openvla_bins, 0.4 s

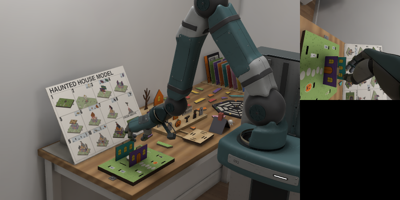R -41 138 1645, -6 56 83, -100 -5 -4, 15, tips 15 32 125, 21 62 125, 4 61 125. Base. Camera 1620, 3 -94 -35

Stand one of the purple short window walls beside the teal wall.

129 128 129 129 128 128 39 128 128 128 128 128 128 128 128 128 190 126 112
